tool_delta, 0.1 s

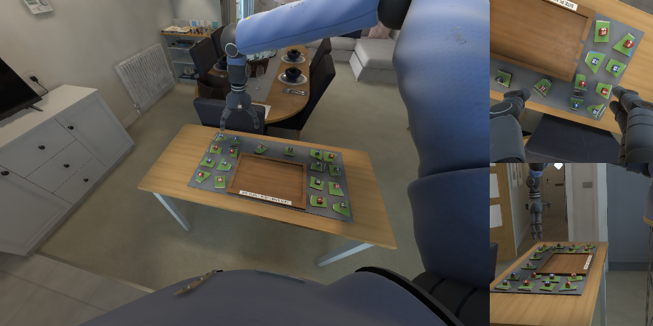R -28 510 664, 0 100 0, -100 0 -2, 147, tips 0 -86 177, 15 84 179, -15 84 179. Base. Camera 766, 0 77 63, 100 0 0

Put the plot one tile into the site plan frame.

R509488499500500500483t500510499i500490499m500490499
